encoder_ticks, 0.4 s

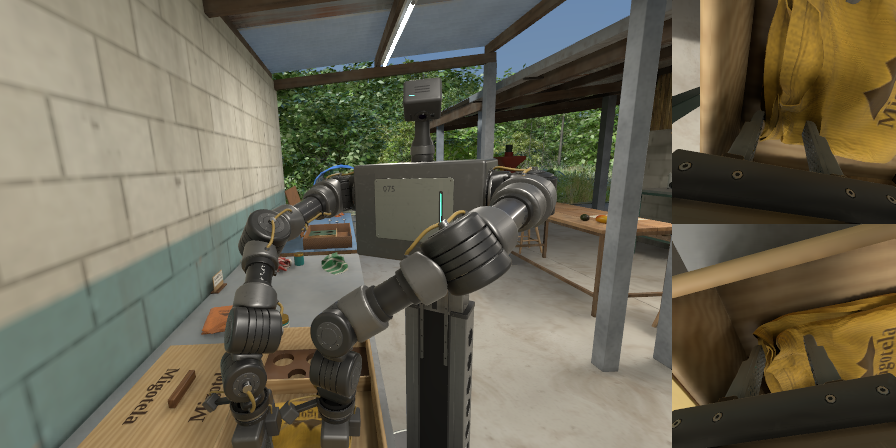R joints 84 -1 -129 50 -57 24 25, 601 -115 44, -10 2 -99, -83 -55 8, 47. L joints 86 -5 -126 71 -50 9 114, 528 -1 45, -3 -10 -99, -83 -55 8, 46. Torso joints 818. Base. Camera 926 312 602, -80 -57 -19, -57 82 -5
3001,2036,580,2618,1399,2319,2333,47,3023,1994,619,2857,1483,2152,3340,46,818,0,0,2048

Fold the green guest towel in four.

3000,2033,579,2610,1399,2324,2331,47,3024,1993,619,2857,1482,2149,3340,46,818,0,0,2048
